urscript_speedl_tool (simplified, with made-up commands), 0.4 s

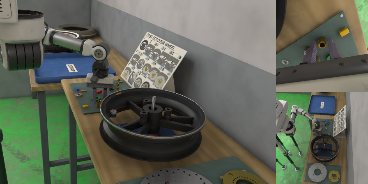R -126 510 1039, 0 100 0, -100 0 -7, 30. Base. Camera 541, 3 40 92, 100 -8 0

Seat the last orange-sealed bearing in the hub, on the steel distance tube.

speedl(in_tool([-0.007, 0.006, -0.056, 0.00, 0.00, 0.00]), a=5)
rq_move(186)
set_base([0.000, 0.000, 0.000])
